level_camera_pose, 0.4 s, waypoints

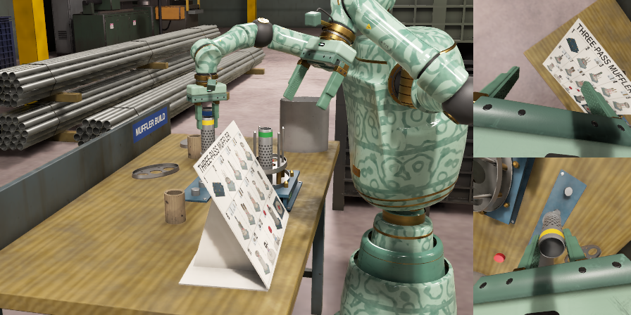R -93 396 1750, -1 100 -1, -90 -1 -44, 39. L 135 214 1174, -46 85 -24, -45 0 89, 110. Base. Camera 602, 0 28 96, 100 1 0
R477599688499600499410499456039 L534554544454585476455500589110 B500500500

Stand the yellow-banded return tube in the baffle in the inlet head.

R507570687500600499435499424034
